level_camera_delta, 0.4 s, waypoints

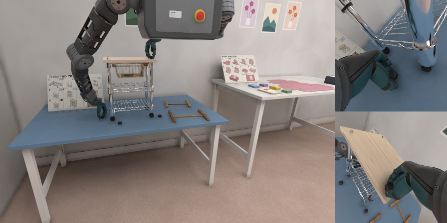R -109 86 1316, 1 100 1, -72 0 70, 22, tips 15 27 124, 23 64 125, 6 64 125, -10 43 55. L -469 509 1282, 1 100 1, -21 1 -98, 43, tips 15 -18 124, 23 -76 125, 6 -75 125, -10 -40 66. Base. Camera 529, 1 34 94, 100 -2 0

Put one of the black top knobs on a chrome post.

R499499500500498500485t502509498i499495499m500496499r500500500 L500500500500500500492t500496500i500505500m500505500 B500500500
